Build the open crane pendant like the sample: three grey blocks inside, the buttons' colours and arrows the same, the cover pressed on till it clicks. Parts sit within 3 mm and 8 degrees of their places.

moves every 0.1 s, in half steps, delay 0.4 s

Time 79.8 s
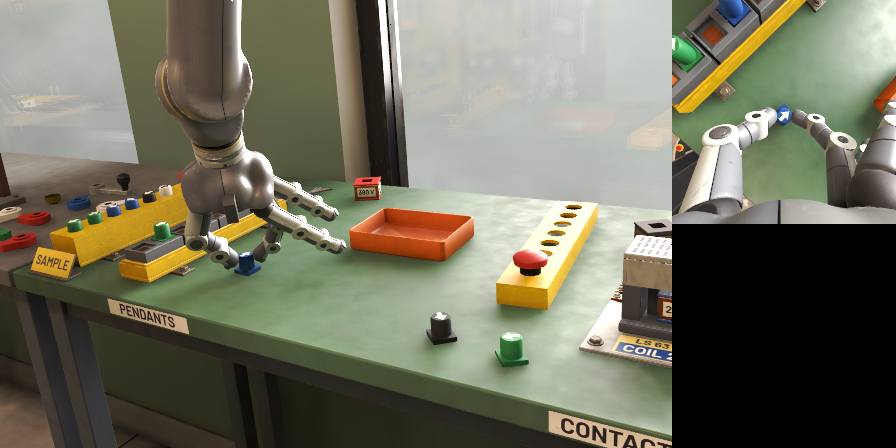C519 R458586475498589546599495514018t500478676i530624657m500519678r470622659e471433409

R499448515500516500500t500513495i500492505
R497458519500526500500i500492505
R496472520500532500500i500492505r500496502
R494478524500534500500i500492505r500494504
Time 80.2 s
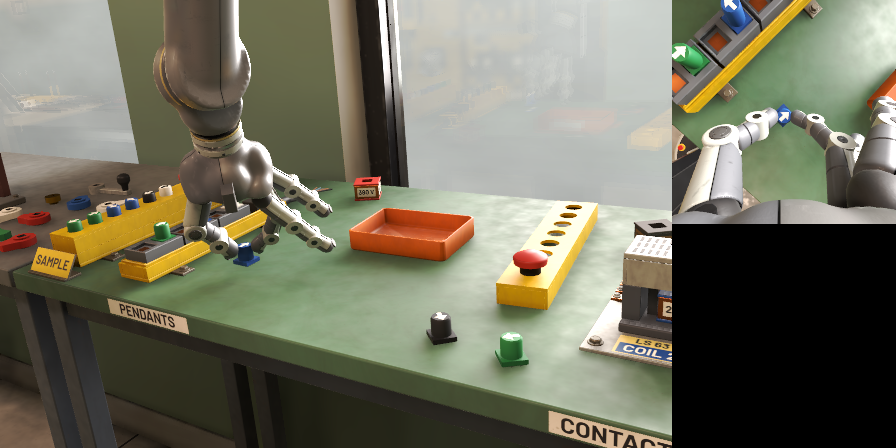C519 R458582475498589546599495513016t500480675i530615665m500518677r470608670e469428408

R493480526500536500500
R490484527500536500500i500496502r500495503
R490486528498536499500r500499501e446480564
R487488529498534499500e443482565
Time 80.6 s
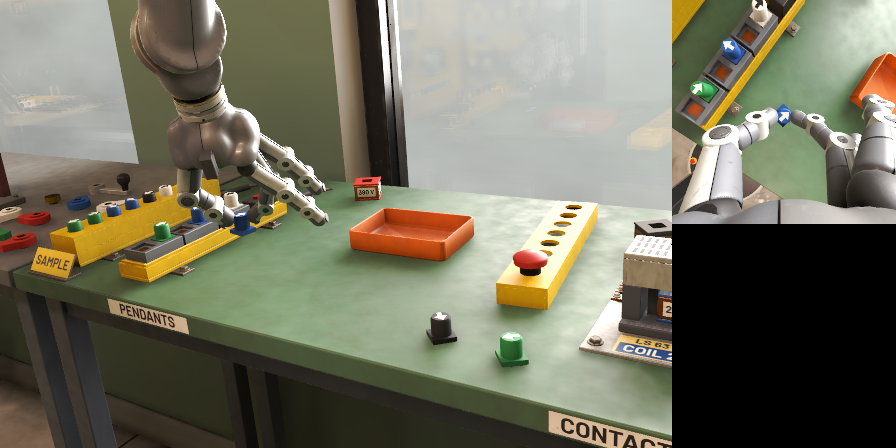C519 R457572479507589545600495495016t500480675i530606671m500518677r470608670e460419413

R485490528501534498500i500498500r500501499e443486560
R483492527501536498500i500498501r500504497e442490558
R482492526498536499500
R479494527498534499500i500497501
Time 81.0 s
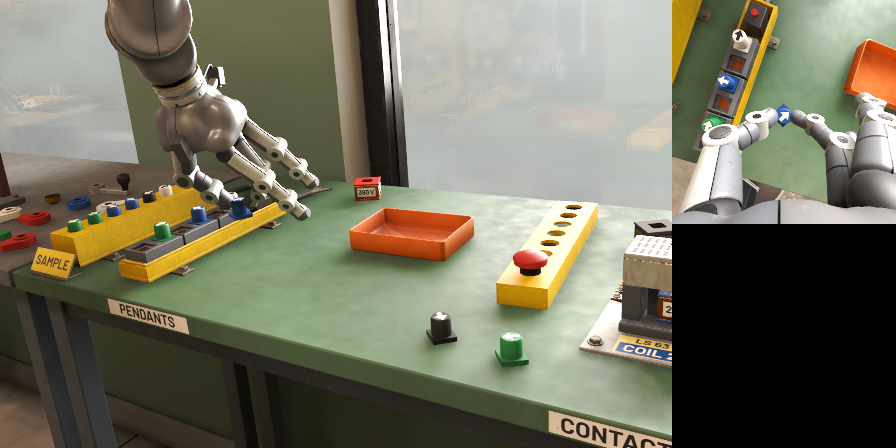C519 R456569485519589541594495467016t500480675i530599675m500518678r470602674e450413425

R475496525500534500500
R474498523500536500500
R475498518498536499500
R471498516499534497500
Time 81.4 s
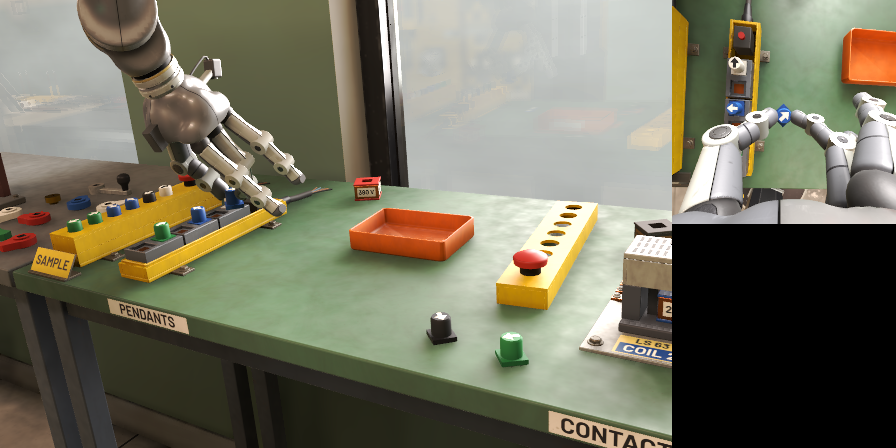C519 R453567491530589535582495443016t500480675i530598675m500518678r470601675e437411437

R467498514501534498500
R469500511500536500500
R469502506500536500500
R467502503500536500500
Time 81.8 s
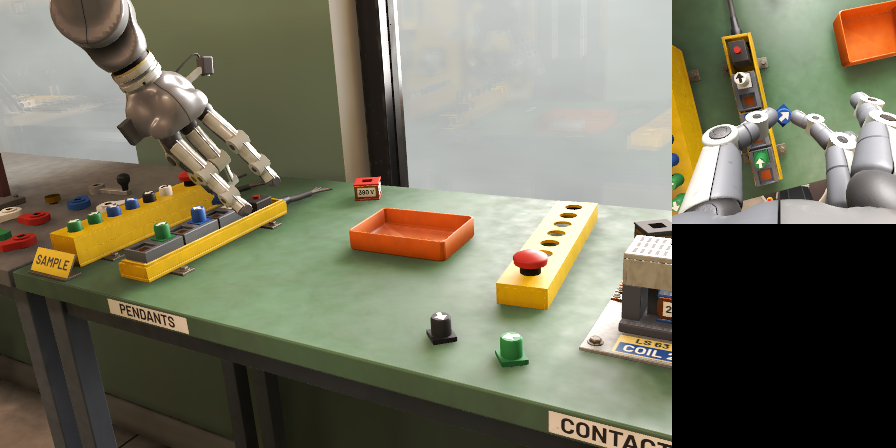C519 R447566496538589525563495422016t500480675i530594676m500518678r470601674e425410447

R466504500498534499500
R464506495498528499500
R464508490500522500500
R477514492500512500500
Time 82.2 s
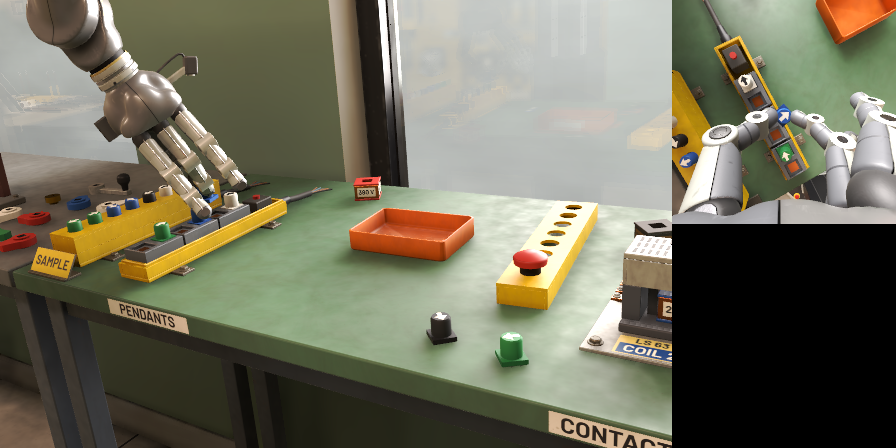C519 R439566498544589513536496407016t500480675i530595676m500518678r470601674e413412455

R490520497
R498518499
R500510500
R499506497
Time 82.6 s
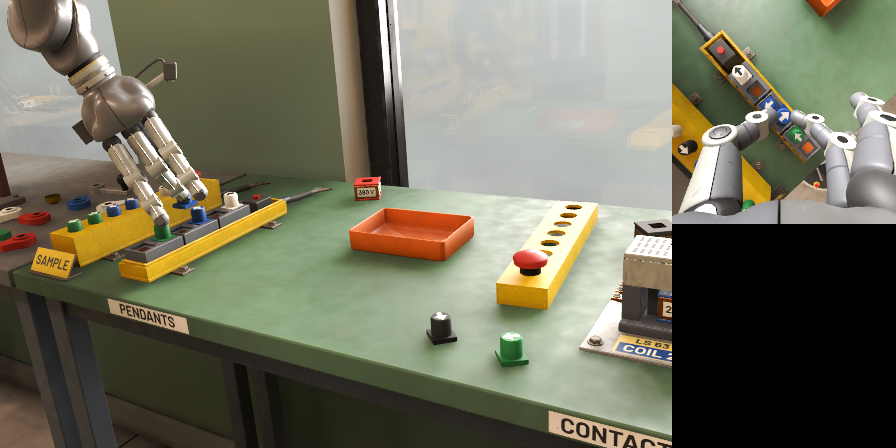C519 R432567497546589504518495402016t500480675i530595676m500518678r470601674e409414458

hold
hold
hold
R500514500499500502500
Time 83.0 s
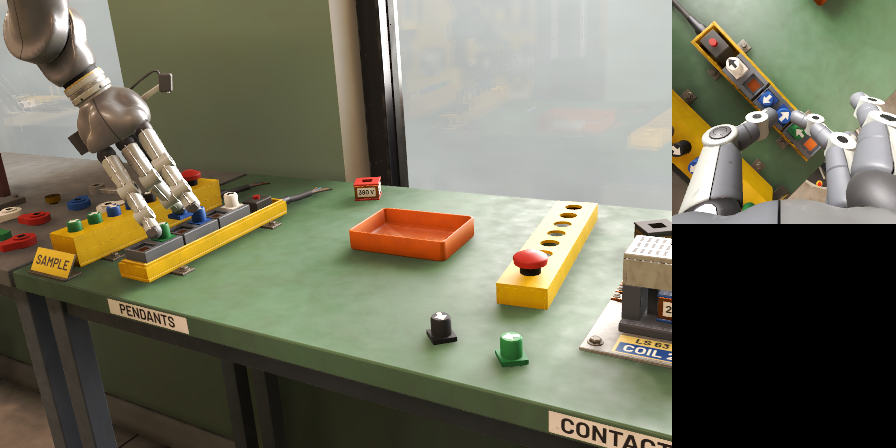C519 R431571496546589503517495402016t500480675i530595676m500518678r470601674e409417461

R498526499499498502500
R500524500
R500514500
R501508498
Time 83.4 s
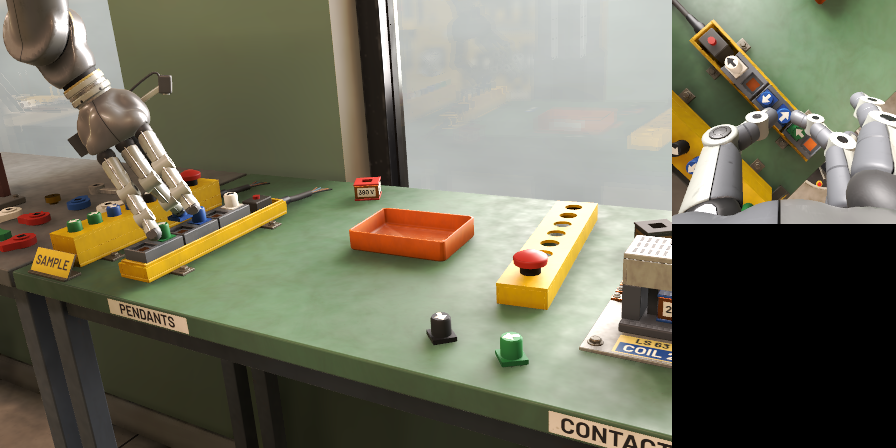C519 R431571496546589503517495402016t500480675i530595676m500518678r470601674e409417461

R501506498
hold
R498502499
hold
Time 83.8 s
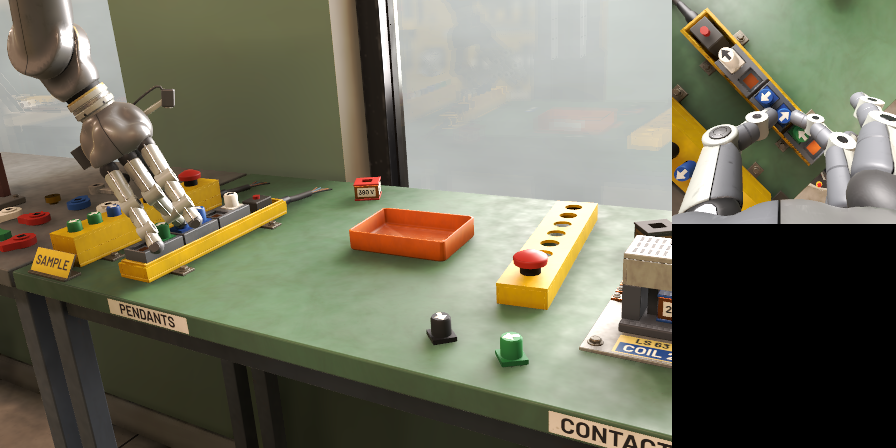C519 R431576496545589503518495402016t500480675i530595676m500518678r470601674e409421464

hold
Rt500507498m500489496r500504498
Rt500501500m500499500r500501500
R500500500t500498500m500501500
Rt500497500m500502500
Rt500496500m500503500
Rt500493500i500509496m500506500r500508495
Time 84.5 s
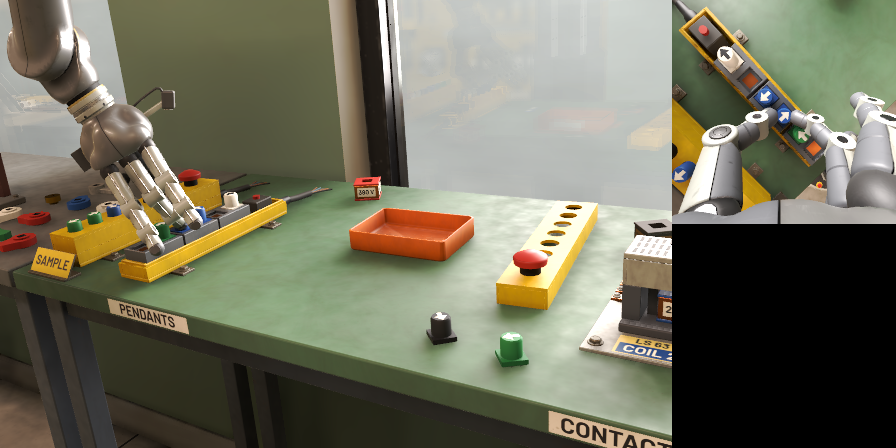C519 R431576496546589503518495402016t500480675i530595676m500519678r470602674e409421464

Ri500517491r500516489
Ri500517491r500513491
Ri500516489r500515489
Ri500515489
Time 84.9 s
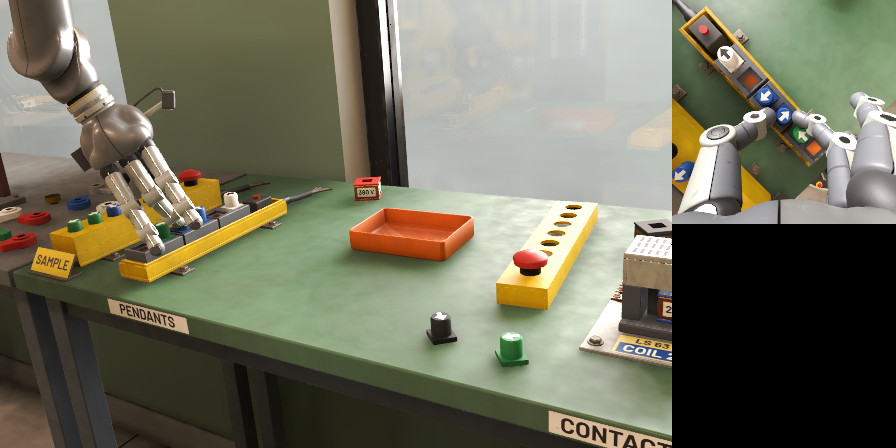C519 R431576496545589503518495402023t500476676i530595676m500522678r470600675e409421464

Ri500512491r500509493
Rr500505496
Rr500506495
R500498500i500502498
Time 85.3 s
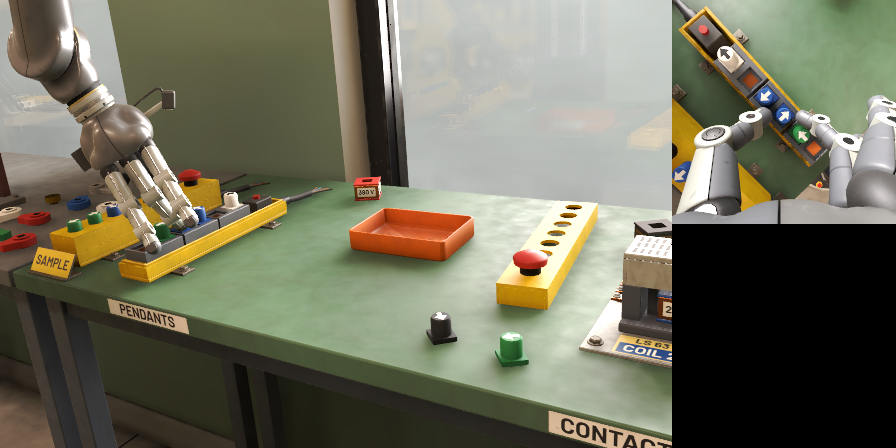C519 R431576496545589503518495402032t500471676i530614665m500526678r470613667e409421464

R501486498r500504496
R505468496
R523466478500504500500e516470470
R549482454500508500500r500504496e528478472
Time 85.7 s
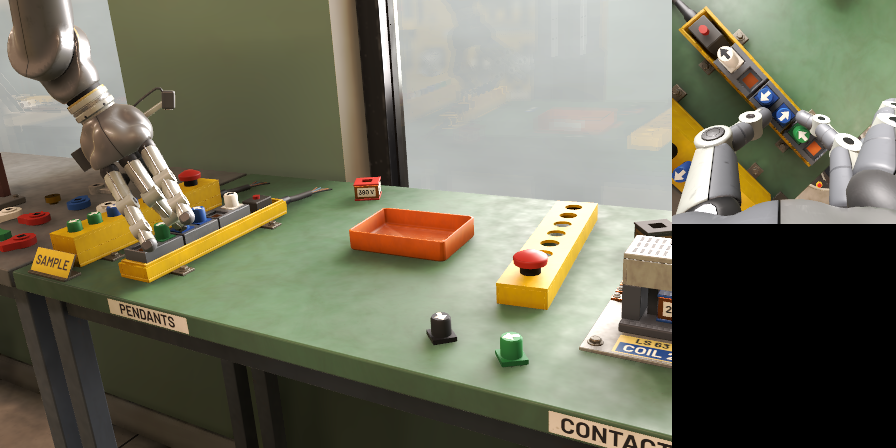C519 R431576496545589503518495402032t500471676i530623659m500527678r470622660e409421464

R570496435500512500500r500503497e534484475
R578500430500516500500
R578498430500518500500
R577498427500520500500r500503497
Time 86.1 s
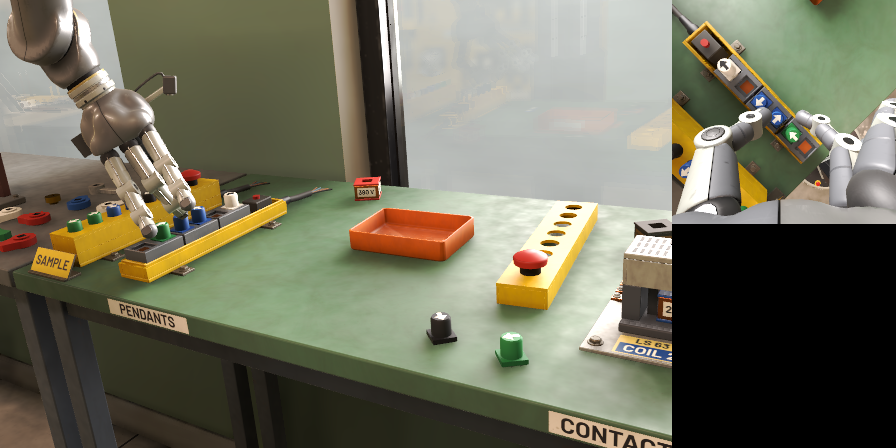C519 R434571493546589503516495401033t500471676i530623659m500527678r470621660e410417460

R577500427500520500500
R579500428498518499500r500503497
R579498428498518499500r500503497
R577498427500520500500r500503497e544500469
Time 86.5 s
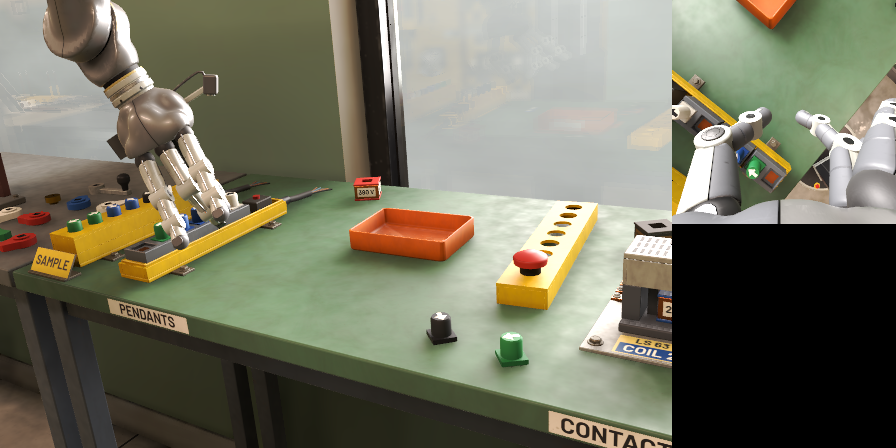C519 R452570477545589497504495400033t500471676i530623659m500527678r470620661e418414454

R577500427501520498500r500507494e546502468
R578500430501518498500
R578500430498518499500r500507494
R576500429498518499500
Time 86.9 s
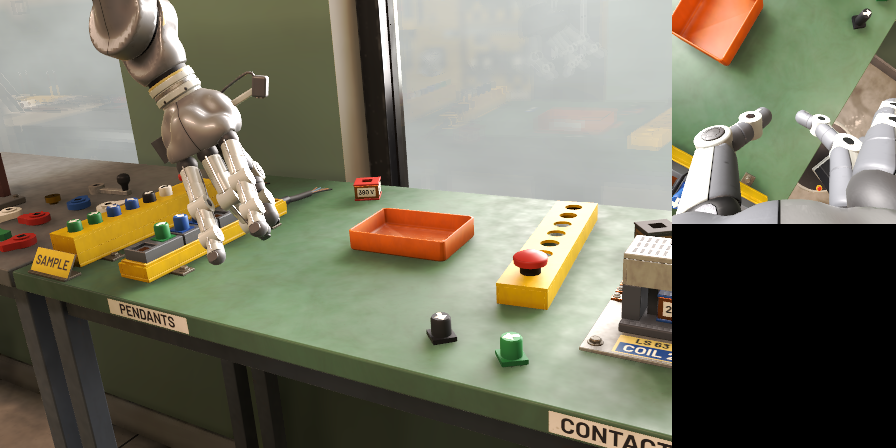C519 R469570461545589490489495401033t500471676i530623659m500527678r470618663e427413449

R578500430500518500500
R579498428500520500500
R579498428500520500500
R576500429499518497500e541512465
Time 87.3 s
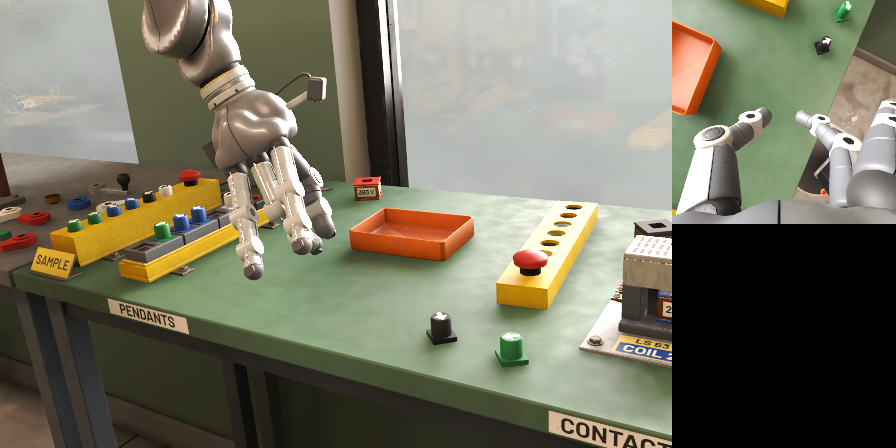C519 R486571445543589484474495403033t500471676i530623659m500527678r470624657e436413442

R576500429499518497500
R579500428500518500500
R575500431500518500500
R570500435500516500500
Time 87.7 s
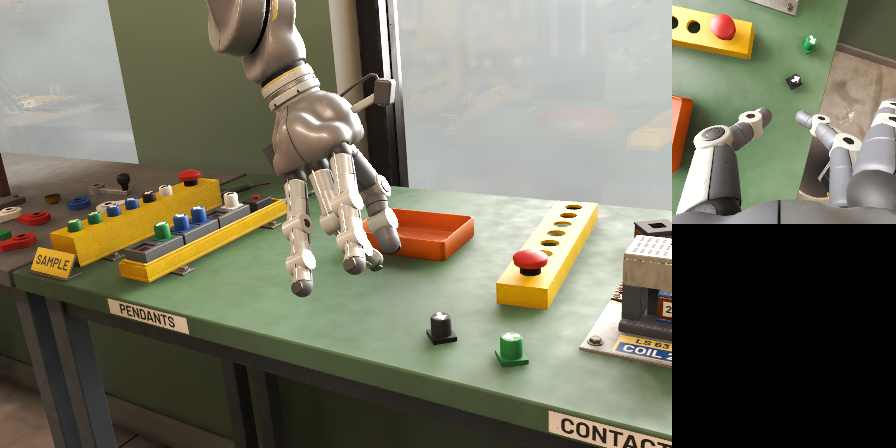C519 R504571428540589478460495408033t500471676i530623659m500527678r470625657e445415435

R553506451500510500500
R529514475
R512514490499500497500
R504508497
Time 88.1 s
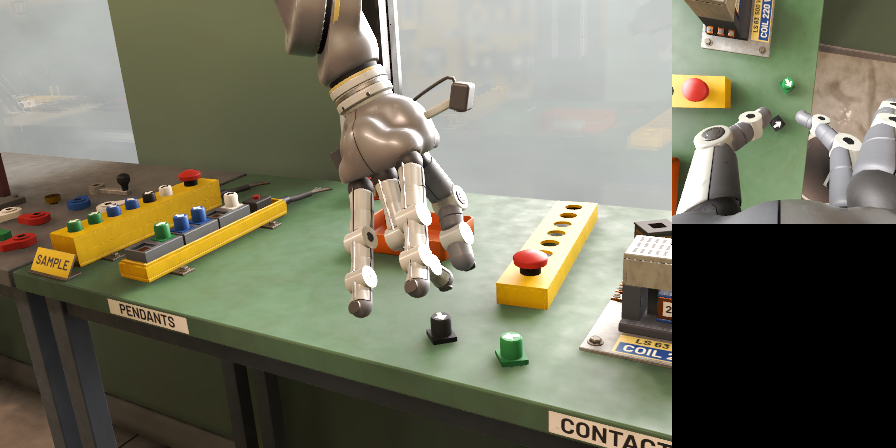C519 R521571412537589472448494415033t500471676i530623659m500527678r470625657e455419425

hold
hold
hold
hold
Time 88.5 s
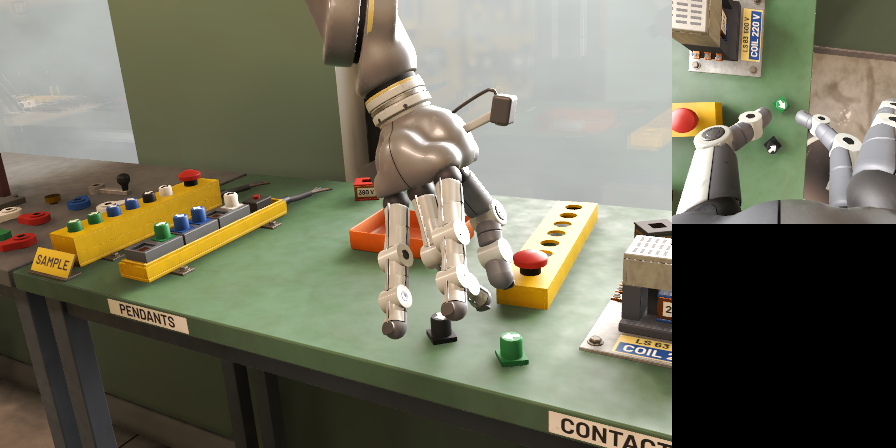C519 R527574407536589471446494416033t500471676i530623659m500527678r470625657e460422421

R506514497
R514532491500502500500
R515544490
R515546490
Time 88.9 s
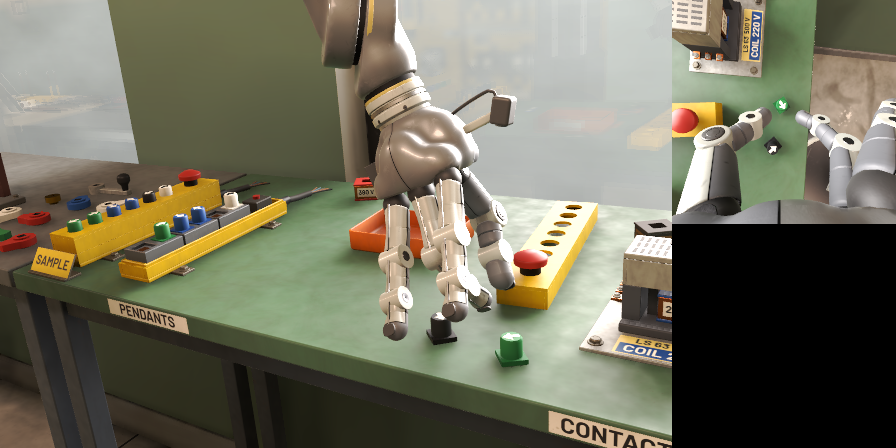C519 R527573407536588471445495416033t500471676i530623659m500527678r470625657e460423422

R510538494
R506524497
R503514499500500500500
R502506501
